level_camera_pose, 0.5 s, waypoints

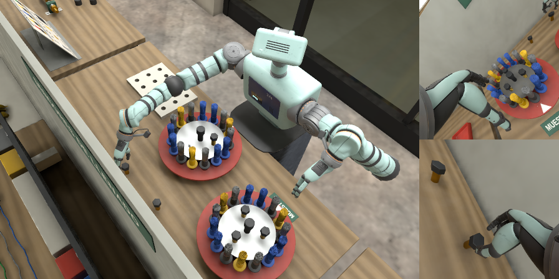R -297 1208 765, 0 100 0, -46 0 -89, 25, tips 12 13 104, 13 66 105, 6 36 62. L 350 962 542, 0 100 0, 78 0 63, 81, tips 13 10 103, 18 -89 104, 3 -90 105. Base. Camera 1291, 4 80 59, 100 -4 0
R426802441500600500454500411025t500500500i500500500m500500500 L588741385500600500578500563081t500500500i500500500m500500500 B500500500

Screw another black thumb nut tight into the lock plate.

R426809442500600500453500412026t500499500 L587741385500600500578500563081
